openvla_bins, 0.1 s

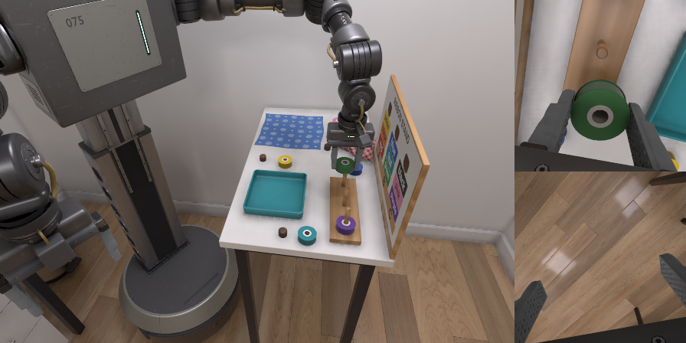R -274 161 465, 6 77 63, 68 -49 54, 110. L 242 -20 846, 6 77 63, -99 -4 14, 49. Base. Camera 1451, -6 -77 -63

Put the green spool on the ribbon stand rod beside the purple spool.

128 128 128 128 128 128 255 129 136 123 127 129 129 106 128 128 128
